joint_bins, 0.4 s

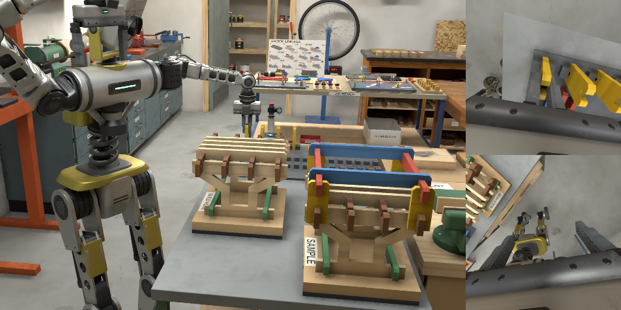R joints 153 44 -103 97 140 -114 60, 300 -200 491, 0 0 -100, 0 -100 0, 110. L joints 95 135 -104 89 86 -79 78, 38 660 80, 0 0 -100, 83 55 0, 12. Torso joints 473. Base. Camera 1329 -901 661, -62 71 -32, 75 66 1

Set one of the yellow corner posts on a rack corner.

128 127 128 126 128 127 128 255 119 131 153 143 133 109 133 0 127 128 128 128
